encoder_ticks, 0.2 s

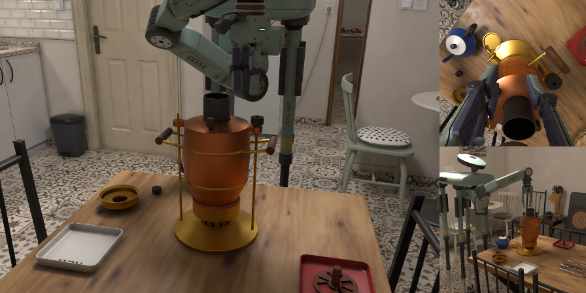R joints 46 119 -65 92 -58 110 102, 661 73 344, 1 0 -100, 69 73 1, 37. Torso joints 599. Base. Camera 1523 216 522, -91 -22 -35, -23 97 1
2567,3407,1307,3098,1387,3298,3213,37,599,0,0,2048

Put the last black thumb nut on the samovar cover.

2646,3352,1381,3170,1384,3343,3070,37,598,0,0,2048
